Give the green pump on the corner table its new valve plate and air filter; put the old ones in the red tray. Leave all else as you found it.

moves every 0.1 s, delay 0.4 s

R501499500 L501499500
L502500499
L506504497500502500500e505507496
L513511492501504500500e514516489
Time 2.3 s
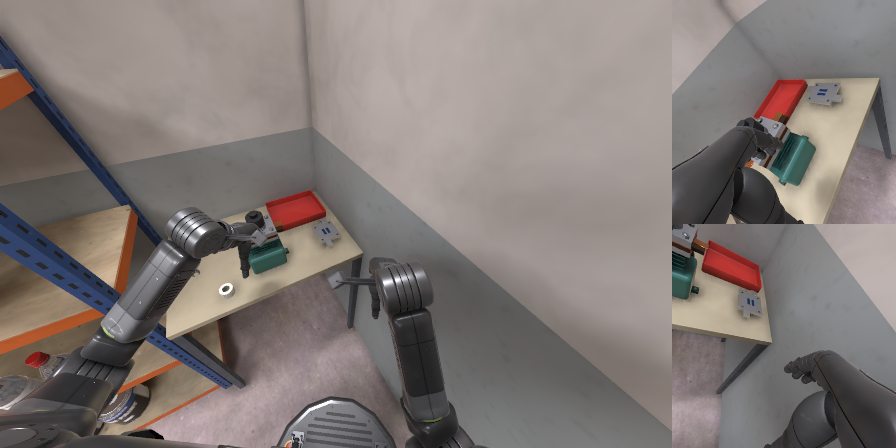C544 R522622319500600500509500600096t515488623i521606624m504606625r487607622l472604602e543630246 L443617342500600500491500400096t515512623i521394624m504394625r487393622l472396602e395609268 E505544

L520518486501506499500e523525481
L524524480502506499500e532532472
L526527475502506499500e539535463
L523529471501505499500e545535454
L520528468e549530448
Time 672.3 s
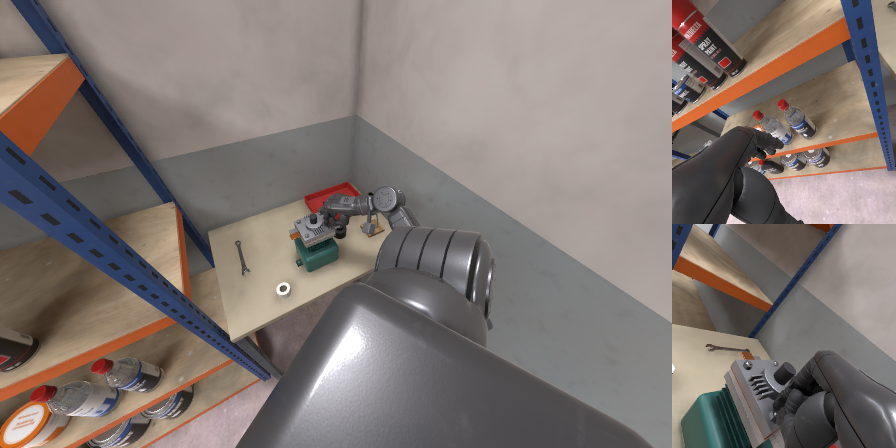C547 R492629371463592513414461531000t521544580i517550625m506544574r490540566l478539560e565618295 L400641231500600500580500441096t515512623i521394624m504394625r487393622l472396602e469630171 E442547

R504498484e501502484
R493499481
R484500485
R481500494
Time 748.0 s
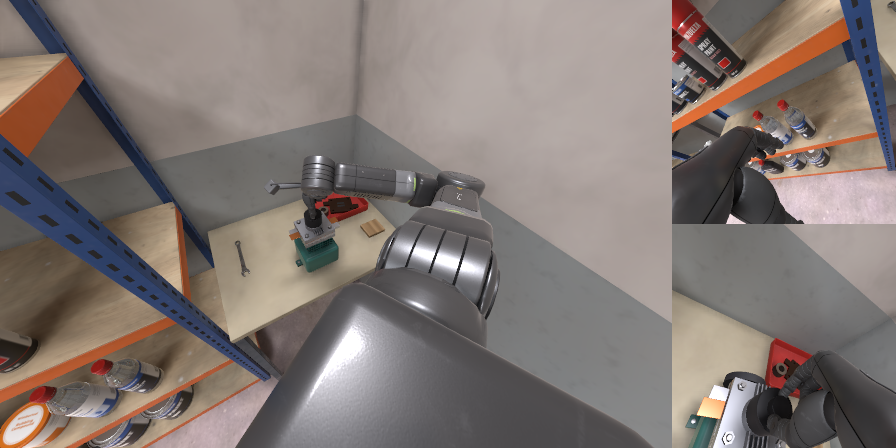C547 R480615371500600500484500599012t516529624i515566625m507545563r490543556l478542551e563578344 L400641230500600500580500441096t515512623i521394624m504394625r487393622l472396602e470630170 E442547

hold
Ri503480493
hold
Rt500517495i503483495
R500499499500502500500t500507498i501493498
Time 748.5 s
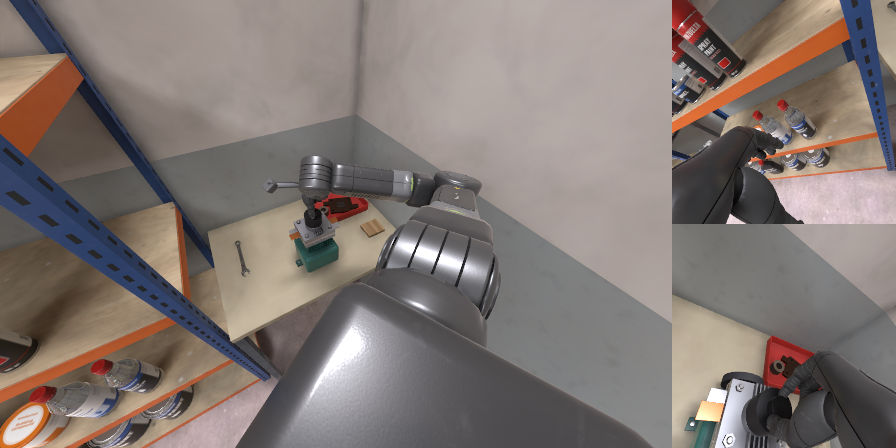C547 R480615371500600500485500599011t516529624i515565625m507545563r490543556l478542551e562578344 L400641230500600500580500441096t515512623i521394624m504394625r487393622l472396602e469630170 E442547

R500499499500504499500t500499500i500501500
R500499499500506499500t500499500
R500499500500506500500t500498500i500501500
R499500499500492500500t500498500i500501500e507500496
R498500499500473500500t500496500i500504500e520510483
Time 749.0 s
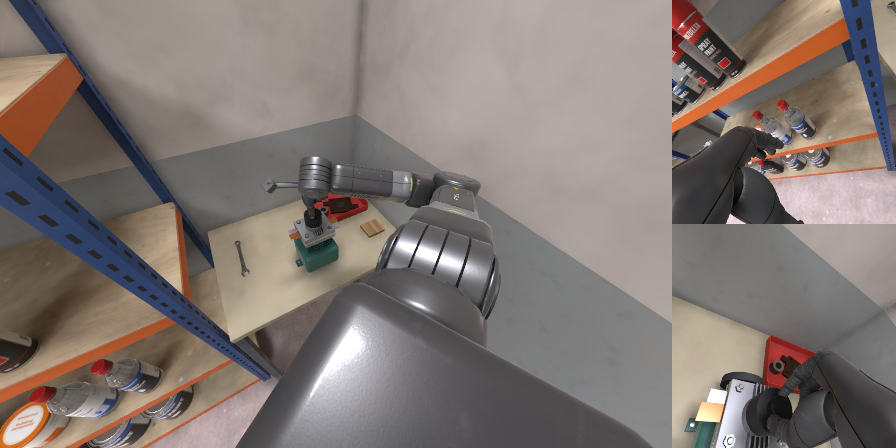C547 R480615371500600501488500599014t516527624i515567626m507545563r490543556l478542551e561579345 L400641230500600500580500441096t515512623i521394624m504394625r487393622l472396602e469630170 E442547

R499499499500459499500t499495500i500504500m500499505r500497503l501498503e527515475
R500499499499450500500t499497500m500500506r500498506l500498505
R500499500500444500500m500500506r500499505l500499504
R499499500500443500500m500500506r500500503l500500502
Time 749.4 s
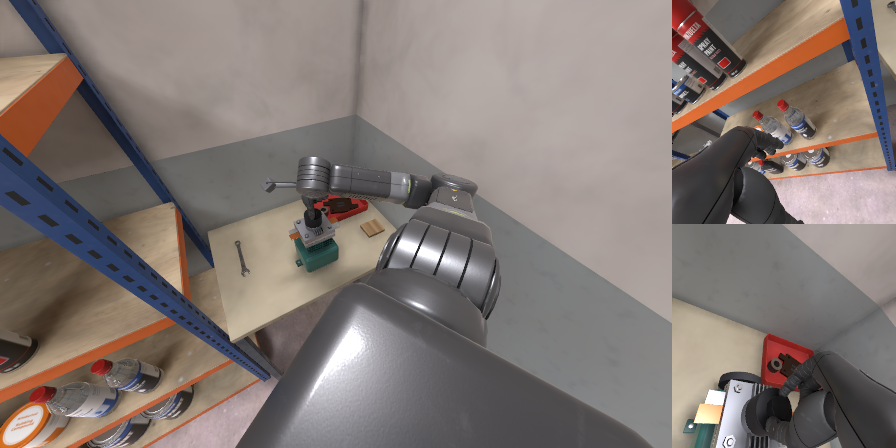C547 R480615371501600500477500597017t516525624i515569626m507545563r490543556l478542551e563580343 L400641230500600500580500441096t515512623i521394624m504394625r487393622l472396602e469630170 E442547

R499499500500444500500m500499505r500500502l501500502
R498499500500444500500r500500502e499488507
R498499500500443501500r500500502
R498499500500451501500t500505500i500494500m500500501r500500503l500500503
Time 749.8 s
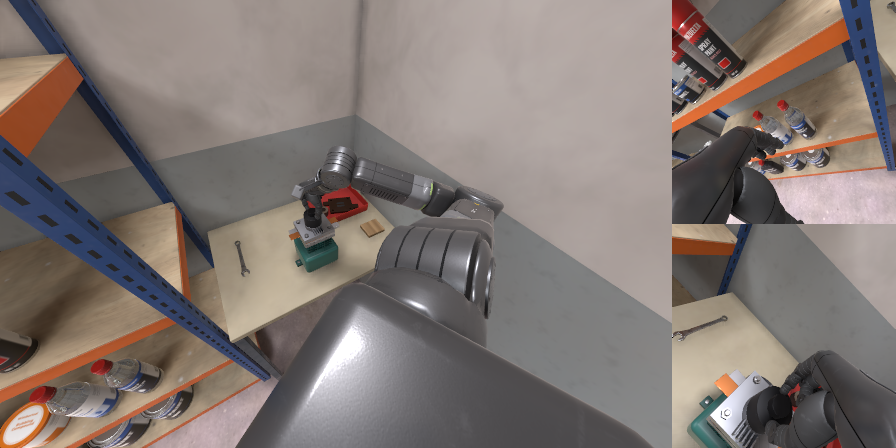C547 R480615371501600500420501560021t515522624i515572626m507544570r490541561l478540555e572582335 L400640230500600500580500441096t515512623i521394624m504394625r487393622l472396602e469630170 E442547

R498498500500468501500
R499499499500483500500i500494500r500500502
R499499499500490500500t499504500i500494500
R499499499500494500500i500498499
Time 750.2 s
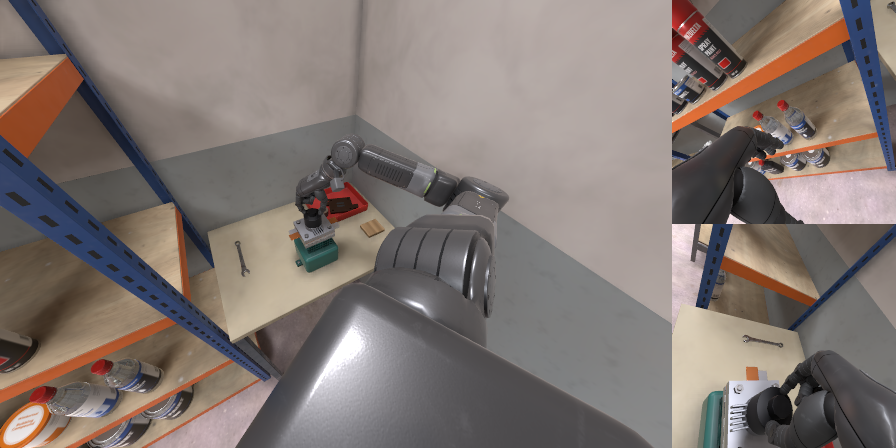C547 R480615371501600500400501492020t515523624i515571626m507543573r490540564l479539558e570576339 L400641230500600500580500441096t515512623i521394624m504394625r487393622l472396602e469630170 E442547

Rt499500500i500496499
R499500499500499499500t501509497i502488496m500500499r500500499l501500499
Rt502520494i504478493m500500497r500500497l501500497
Rt503528490i506471488
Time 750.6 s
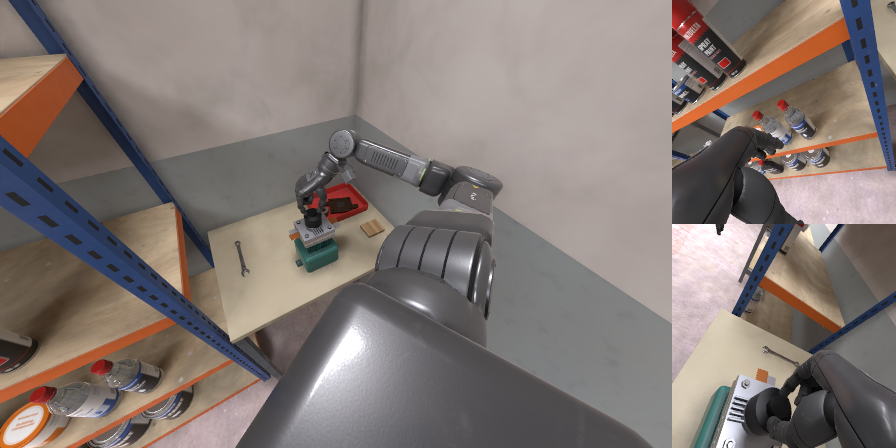C547 R480615371500600500403500475013t515527625i515566626m507543574r490540566l478539560e568574342 L400641230500600500580500441096t515512623i521394624m504394625r487393622l472396602e469630170 E442547

R499499499500502500500m500500497r500500497
R500499499500514500500i505472489m500500497r500500497l501500498
R500499499500529500500m500500497l501500498
R500499500500539500500m500500497r500500497l500500498
